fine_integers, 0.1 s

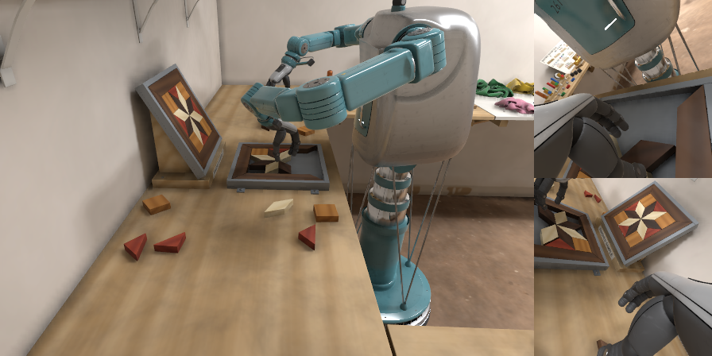R 417 -279 143, 0 0 -100, 81 59 0, 62, tips 15 8 125, 22 85 125, 4 86 125. L 384 109 70, 0 0 -100, 70 71 0, 52, tips 15 -13 124, 21 -80 126, 4 -80 125. Base. Camera 390 1122 519, 5 -88 -47, -100 -5 0
41651,-27866,14251,-14172,-28002,54,6247,1509,786,12457,2165,8495,12544,414,8571,12547,38440,10948,7002,11906,29030,-17,5187,1483,-1322,12427,2142,-8017,12557,352,-8003,12548,0,0,0

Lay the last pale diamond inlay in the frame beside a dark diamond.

41651,-27863,14268,-14173,-28005,54,6271,1513,780,12457,2168,8514,12545,419,8618,12549,38445,10953,6986,11911,29029,-26,5162,1502,-1302,12461,2138,-8040,12558,357,-8011,12543,-107,-220,93
